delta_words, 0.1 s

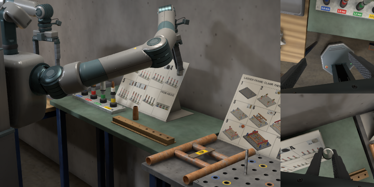R 179 499 2085, 24 97 6, 23 0 -97, 27. L -470 516 2252, 0 100 0, 83 0 -55, 128. Base. Camera 757, 0 29 96, 100 1 0

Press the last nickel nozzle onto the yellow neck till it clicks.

R left 61 up 9 away 26 ccw 1 tipleft 1 close 27 L right 0 B500500500
